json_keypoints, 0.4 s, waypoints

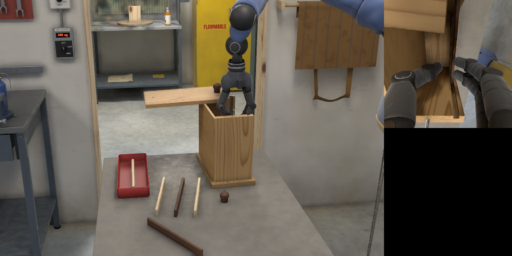R 645 -192 221, -2 -3 -100, -97 -25 2, 22, tips 0 -23 177, 15 21 178, -15 21 178. Base. Camera 668 1509 797, 8 -94 -34, -100 -8 -1
{"arm": {"points": [647.4, -187.9, 341.2, 665.8, -186.9, 220.8, 625.2, -197.2, 221.8], "thumb": [0.0, -23.1, 176.6], "index": [15.2, 21.3, 178.3], "middle": [-15.2, 21.2, 178.4]}, "base": [0.0, 0.0, 0.000]}

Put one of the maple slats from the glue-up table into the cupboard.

{"arm": {"points": [709.4, -121.9, 419.7, 728.1, -120.9, 299.3, 686.8, -128.6, 300.2], "thumb": [0.0, -23.2, 176.6], "index": [15.2, 22.0, 178.2], "middle": [-15.2, 21.3, 178.3]}}
